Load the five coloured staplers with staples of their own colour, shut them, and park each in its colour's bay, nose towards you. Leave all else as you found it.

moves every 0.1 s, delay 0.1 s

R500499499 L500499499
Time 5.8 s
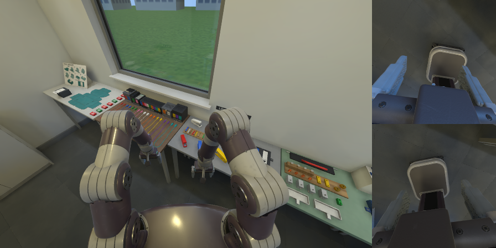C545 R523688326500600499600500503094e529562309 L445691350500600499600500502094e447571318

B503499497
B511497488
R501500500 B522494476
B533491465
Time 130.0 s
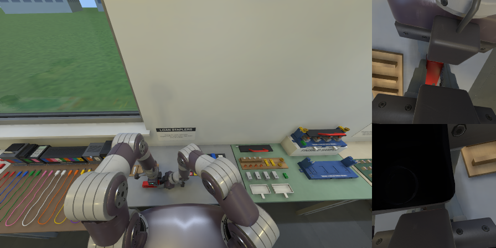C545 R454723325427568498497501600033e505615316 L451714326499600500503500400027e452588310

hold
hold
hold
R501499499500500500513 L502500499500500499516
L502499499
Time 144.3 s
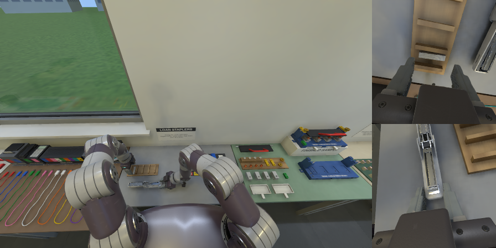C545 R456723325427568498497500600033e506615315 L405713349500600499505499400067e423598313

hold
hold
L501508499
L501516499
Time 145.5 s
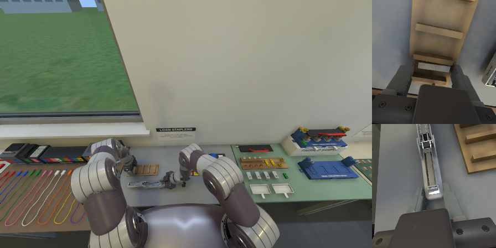C545 R456723325427568498497500600033e506615315 L405722350500600500505500400056e422606316

hold
L501498499500500500497
L500497499
L500494499
L500490499
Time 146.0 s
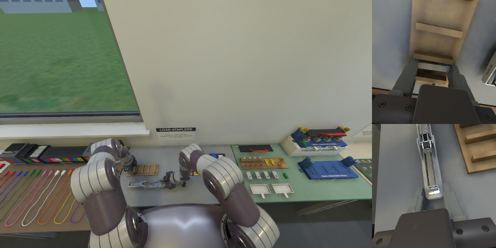C545 R456723325427568498497500600033e506615315 L405721350500600500505500400056e422606315

L500484499
L501472498500498500500
L505463496500494500500
L519467488499482500500
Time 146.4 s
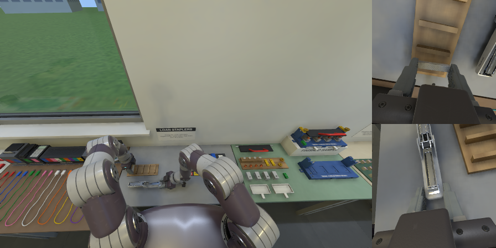C545 R456723325427568498497500600033e506615315 L405713349500600500507500400056e423600314

L533478480497468499500
L540489475496459498500
L541496474496456497500e519488492
L540500475497455496500e517492491
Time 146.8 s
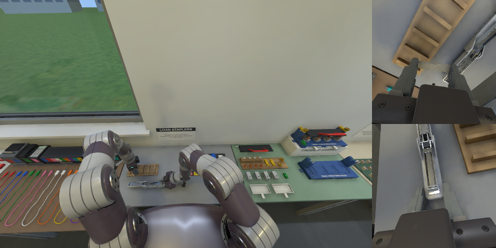C545 R456723325427568498497500600033e506615316 L418705342502600497551496414056e429588310

L540500476497454496500
L541500475497454496500
L542501474498455495500
L540507476499461496500
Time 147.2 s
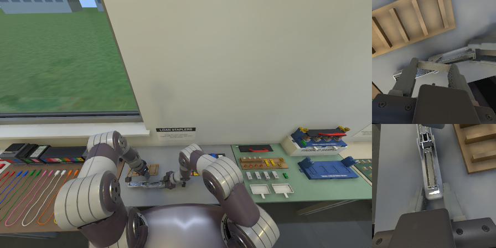C545 R456723325427568498497500600033e506615316 L434705332508600497592491463056e436584307

L534514480499468496500
L521518487500481497500
L508518495
L502512498
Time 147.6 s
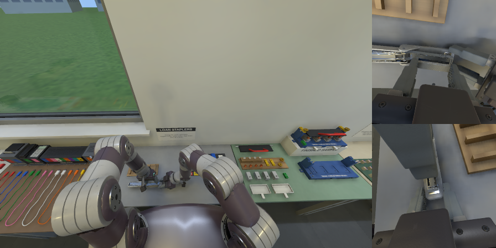C545 R456723325427568498497500600033e506615316 L446711325513599500599487500056e442586304

L501504499500500500500
hold
hold
hold
hold
